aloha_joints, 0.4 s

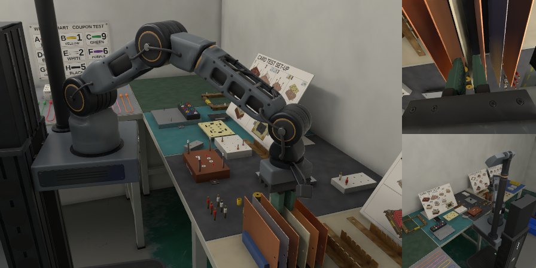R joints 42 53 66 0 61 40, 492 -392 108, 1 0 -100, -99 -13 -1, 14. Torso joints 523. Base. Camera 205 -999 557, 16 90 -40, 98 -17 -1
[0.740, 0.923, 1.155, 0.006, 1.061, 0.696, 0.15, 0.523, 0.000, 0.000, 0.000]

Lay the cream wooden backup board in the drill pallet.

[0.740, 0.923, 1.155, 0.007, 1.061, 0.696, 0.00, 0.523, 0.000, 0.000, 0.000]
